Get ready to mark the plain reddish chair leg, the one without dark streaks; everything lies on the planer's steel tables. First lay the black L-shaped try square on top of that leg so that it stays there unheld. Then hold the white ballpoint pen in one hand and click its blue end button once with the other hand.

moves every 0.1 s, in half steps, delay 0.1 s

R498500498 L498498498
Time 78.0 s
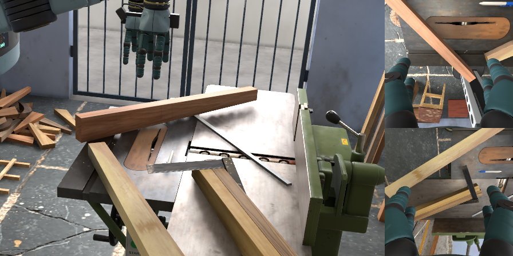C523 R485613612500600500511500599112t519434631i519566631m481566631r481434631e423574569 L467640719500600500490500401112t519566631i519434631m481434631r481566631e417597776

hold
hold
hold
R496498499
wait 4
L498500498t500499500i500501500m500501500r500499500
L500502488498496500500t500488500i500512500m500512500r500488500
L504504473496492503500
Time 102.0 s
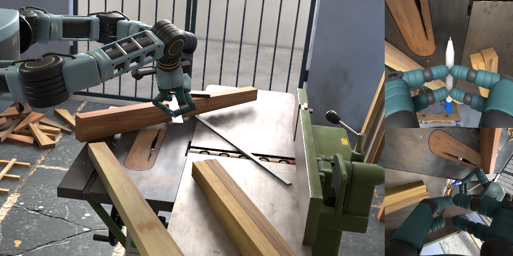C523 R495645646505583555472449581000t501500632i519513606m481513606r481487606e430614573 L498671674496589454600500490000t519509607i519493607m481492607r481509607e442630749

R499514522
R497506509 L498496500492500501500
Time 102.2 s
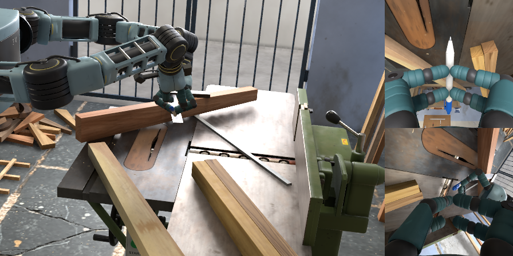C523 R496648650505582557470447579000t501500632i519513606m481513606r481487606e431616575 L498670674495584446600500490000t519509607i519493607m481492607r481509607e441632751

hold
hold
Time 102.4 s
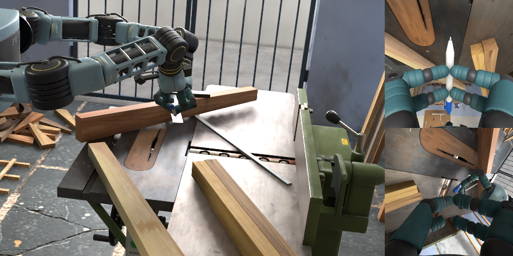C523 R496648651505582557470447579000t501500632i519513606m481513606r481487606e431616575 L498669675494582443600500490000t519509607i519493607m481492607r481509607e440632752

hold
hold
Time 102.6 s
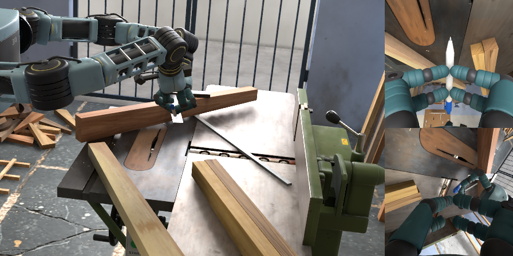C523 R496648651506582557470447579000t501500632i519513606m481513606r481487606e431616575 L498669675494582443600500490000t519509607i519493607m481492607r481509608e440632752

hold
R496498499 L496500499
hold
hold
R496498499
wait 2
R500508510
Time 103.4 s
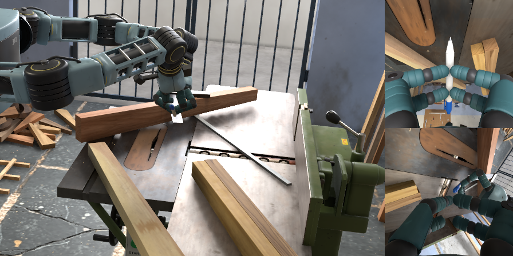C523 R496648651506582557470447579000t501500632i519513606m481513606r481487606e431616575 L498669675494582443600500490000t519509607i519493607m481492607r481509608e440632752

R501518520
R501524530
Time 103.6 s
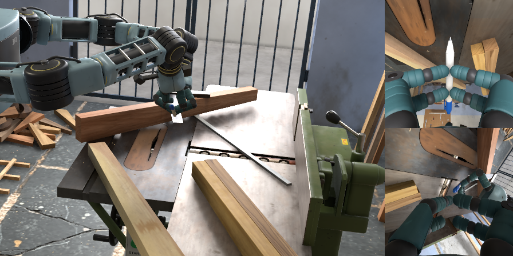C523 R496648651506582557470447579000t501500632i519513606m481513606r481487606e431616575 L498669674494582443600500490000t519509607i519493607m481492607r481509608e440632752

R501524532
R501520530
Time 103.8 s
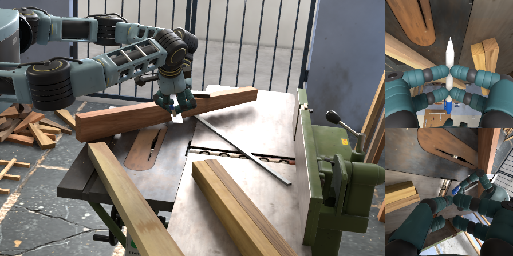C523 R496651654505582557470447579000t501500632i519513606m481513606r481487606e432617577 L498669674494582443600500490000t519509607i519493607m481492607r481509608e440632752

R500518524
R499514520
